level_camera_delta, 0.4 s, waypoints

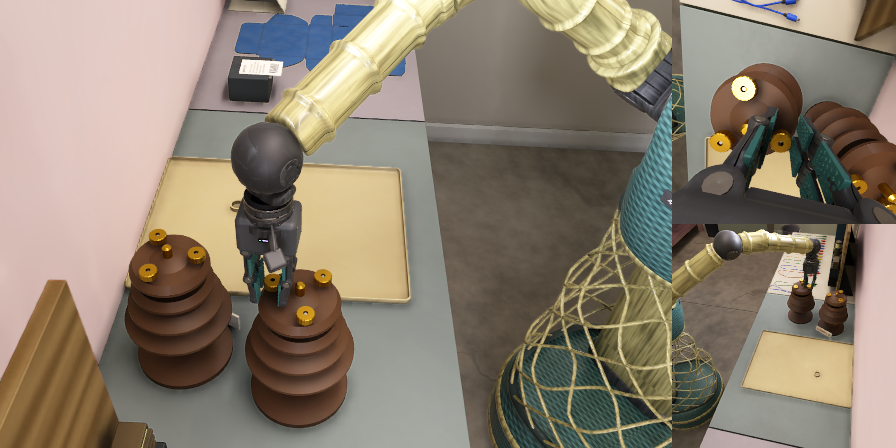R -62 699 606, 0 100 0, -99 0 11, 28. Base. Camera 1765, 3 69 73, 100 -5 0

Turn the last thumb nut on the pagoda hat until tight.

R493500503500565500494 B500500500
